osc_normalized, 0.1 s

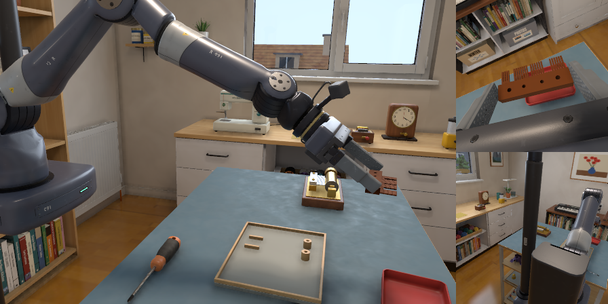R 827 15 236, 81 -12 -57, -16 -99 -2, 95. Base. Camera 735 -606 422, -25 93 -26, 96 27 2

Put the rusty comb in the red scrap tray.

[0.000, 0.002, -0.033, 0.000, 0.000, 0.000, -0.56, 0.000, 0.000, 0.000]
